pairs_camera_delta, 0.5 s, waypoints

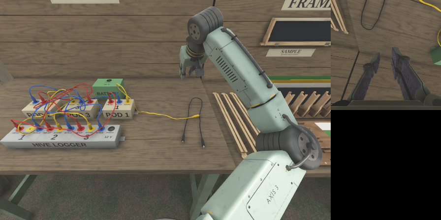R 91 -160 618, -5 25 97, -97 20 -11, 26. Base. Head 0 40. Camera 502, 0 -77 -64

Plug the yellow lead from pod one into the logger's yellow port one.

position x=+21 y=-1 z=+24 rotation rx=-7.1 ry=+12.0 rz=+29.5 | base forward=+0 left=+0 turn_left=+0.0
